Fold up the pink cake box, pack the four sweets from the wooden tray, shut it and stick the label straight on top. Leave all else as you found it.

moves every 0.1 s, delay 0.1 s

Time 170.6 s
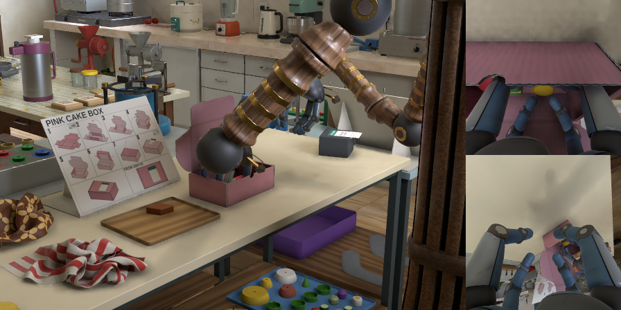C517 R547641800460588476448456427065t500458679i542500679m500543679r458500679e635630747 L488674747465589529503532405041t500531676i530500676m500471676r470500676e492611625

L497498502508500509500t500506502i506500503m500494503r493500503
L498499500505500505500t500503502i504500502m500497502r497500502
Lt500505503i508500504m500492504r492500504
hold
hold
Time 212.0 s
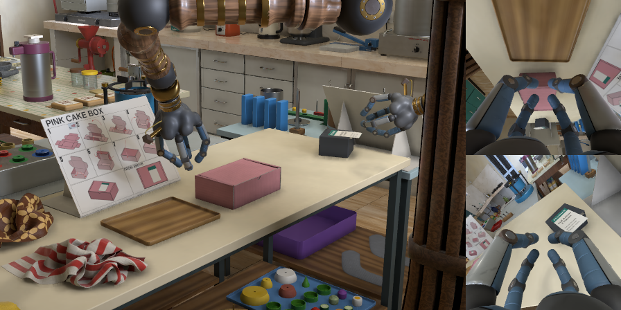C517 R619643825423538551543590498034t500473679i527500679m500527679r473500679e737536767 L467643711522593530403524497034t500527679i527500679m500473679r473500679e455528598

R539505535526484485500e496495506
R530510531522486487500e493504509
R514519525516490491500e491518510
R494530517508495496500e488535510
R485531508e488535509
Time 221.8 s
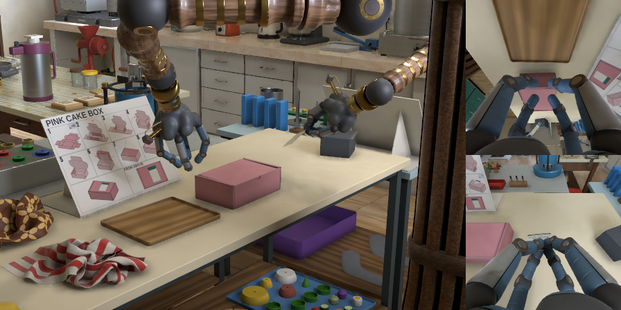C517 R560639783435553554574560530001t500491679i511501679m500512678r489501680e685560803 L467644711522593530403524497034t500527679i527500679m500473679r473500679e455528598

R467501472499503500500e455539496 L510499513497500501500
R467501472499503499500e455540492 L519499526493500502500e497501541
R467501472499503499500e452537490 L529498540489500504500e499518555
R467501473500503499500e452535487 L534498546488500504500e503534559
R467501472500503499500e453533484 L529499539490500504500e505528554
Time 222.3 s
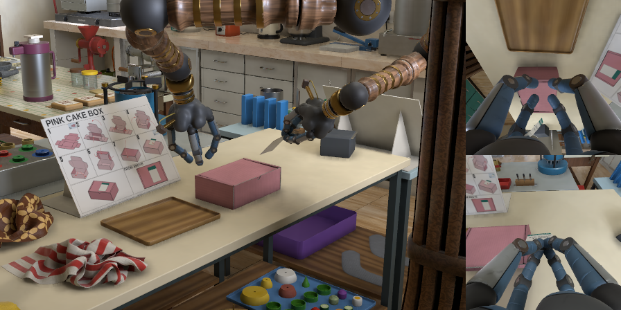C517 R541640768440556557577559524001t500491679i511501679m500512678r489501680e659581800 L476643724518597519402520494034t500527679i527500679m500473679r473500679e454530613

R467500471499503500500e454531481 L520499526493500503500
R467500470499503500500t500510494i487499492r516499490e455528479 L510499512
R467500470500503499500e455526477
R466500470500502499500r515499491e456523475
R469501473500502500500t500509495
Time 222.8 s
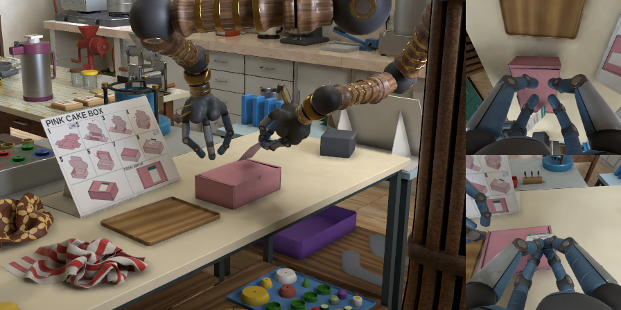C517 R522641753445558560580558518001t500491679i511501679m500511678r490501680e633598789 L483644734515598510402516492034t500527679i527500679m500473679r473500679e456536631

R476501480500502500500t500510494i486499492m500486492r517499490
R484500486
R493499493t500509495i487499493m500488493r515499491
R500499499499500501500
hold
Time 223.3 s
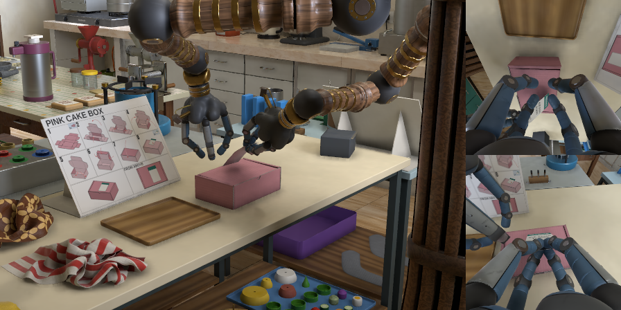C517 R512642744446559561581557516001t500491679i511500679m500511678r490501680e618604780 L482644734515598510402516492034t500527679i527500679m500473679r473500679e456536630

hold
R501499499
hold
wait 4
R501500501 L502498500
L502498501
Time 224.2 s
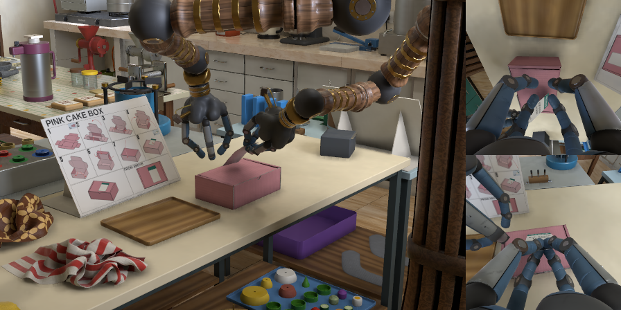C517 R512642745446559560580558515001t500490679i511500679m500511678r490501680e619604780 L483643734515598510402516492034t500527679i527500679m500473679r473500679e456536630

hold
hold
R503507500501500500500
R505515500
R506517499
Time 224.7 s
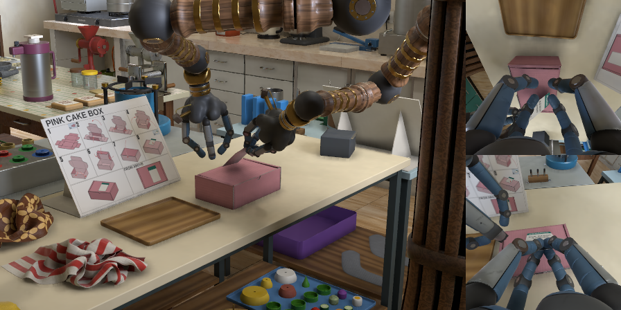C517 R513645745446558561580557516001t500490679i511500679m500511678r490501680e620604780 L483643734515598510402516492034t500527679i527500679m500473679r473500679e456536631

R505515498e505505497
R503509498500499499500e504504497
Re501501499
R501499500500500500500
hold
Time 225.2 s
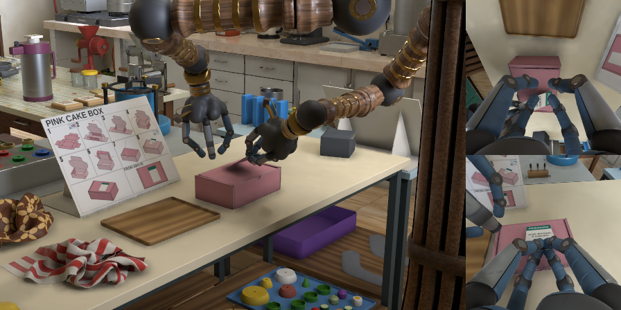C517 R514650744446559561581557517001t500490679i511500679m500511678r490501680e621606779 L483643734515598510402516492034t500527679i527500679m500473679r473500679e456536631

hold
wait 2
R502499501
R502499501500499500500 L502500500
R502499502500498500500 L506502505499500501500
R502500502 L512504512497500503500
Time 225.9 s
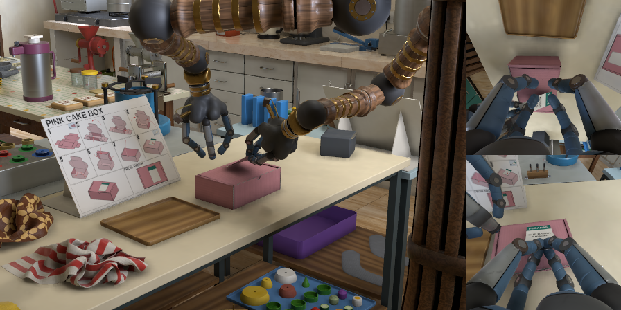C517 R514649745446559560581557517001t500490679i511500679m500511678r490501680e622605779 L483643734515598510402516492034t500527679i527500679m500473679r473500679e456536631

R503505500 L519507520496501504500
R504510498 L524510525495500505500e513502547
R505512497 L526511526495500506500e516501550
R505511497 L525510526495500506500e519505549
R503506498 L523511523496500505500e519506543
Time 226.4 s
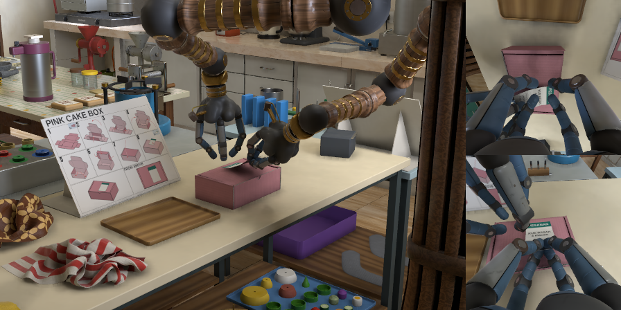C517 R516653745445559560580557518001t500490679i511500679m500511678r490501680e623606780 L492648745508600503401508492034t500527679i527500679m500473679r473500679e461537650

R502501498500499500500 L520513518498500505500e517508534
L515515512500500504500e513511523
R500499499 L510515508501500503500
L506513503
L503510500
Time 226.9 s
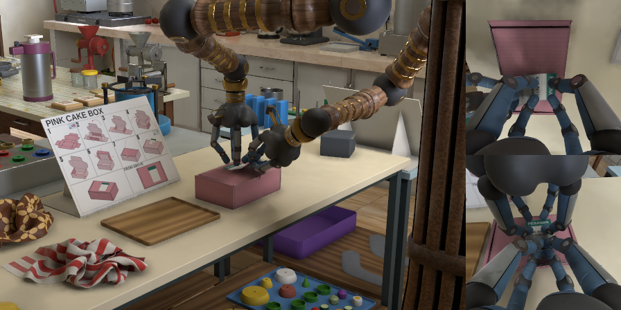C517 R516655744445559559580557519001t500490679i511500679m500511678r490501680e624606780 L502657755500600498400500492034t500527679i527500679m500473679r473500679e470542667

L501508499501500500500
Rt500511494i486500492m500487493r517498490 L501508499
Rt500512493i484500490m500485491r518498488 L500507499
Rt500513492i483500489m500484490r520497487 L500506499m500497502
Rt500514492i482500489m500483490r521497487 Lm500496502
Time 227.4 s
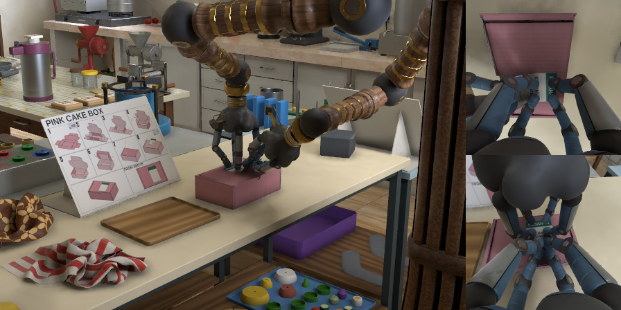C517 R516655744445559559580557519001t500491679i511500679m500511678r489502680e624606780 L502659755500600499400500492032t500527679i525500678m500475677r473500679e470543667

Lt500501500i503499502
Ri482500489 Lm500495502
Li504499503m500494503
Rt500510494i486500492m500487492r516498490
Rt500503498i495500497m500496497r506499497 Lt500502500i505499503m499494503
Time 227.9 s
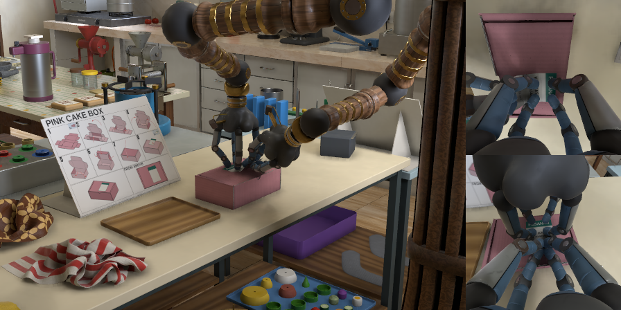C517 R516655744445559559580557519001t500491679i511500679m501511678r489502679e624606780 L502659755500600499400500492032t500527679i525500678m500475677r473499679e470543667

Rt500499500i501500500m500501500r499500500 Lm499493503
Rt500499500i501500500m500501500r499500500 Li506500503r499501500
Rt500499500i502500500m500501500r498499500 Lt500501501m499493504r498501501
Rt500498499i502500499m500501499r499499499 Li503500501m499496502r500501500
Rt500494499i505500499m500504499r496498498 Lt500498499i496500498m500503499r504501498
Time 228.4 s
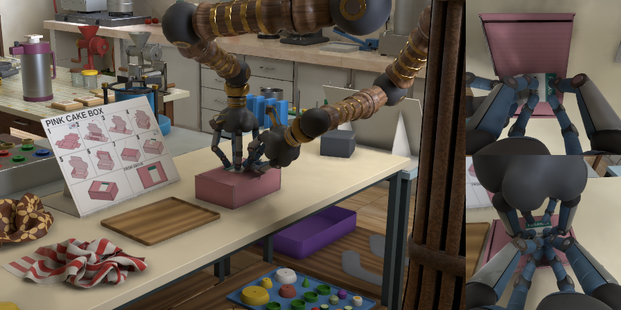C517 R516655745445559559580557519006t500488680i514500680m500514679r486503681e624606780 L502659755500600499400500492034t500528678i526500678m500474678r474499678e470543667

R501499498t500491500i507500500m500509500r492497498 Lt500495498i492500497m500508497r508500497
Rt500493500i505500500m500510500r492496498 Li493500497m500507497r507500497
Rm500506501r493497499
R502499498i501500500m500500501 Li499500500m500501500r501500500
R509498493m500497500 Lt500501501i502500501m500498501r498500501
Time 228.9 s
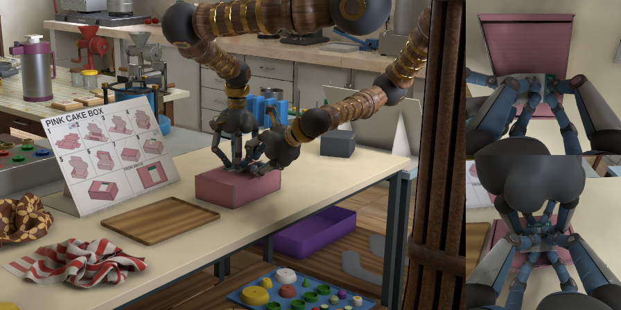C517 R516655744445559559580557519024t500480679i520500679m500523679r478499678e624606780 L501660755499600499400499491022t500522676i519500675m500481675r481500675e470544667

R517496489t500496500i504500500m500501500r495499500 Lt500503502i504500502m500496502r496500502
R524493492498499500500t500491500i510500500m500508500r491500499 Li503500502
R531490500496498499500r492501498 Lt500505503i504500502m499495502r494500503
R538487514494497498500e541480525
R542485527492496498500t500498500r501502498e555468533 L500502499t500505503i505501502m499495502r495500502
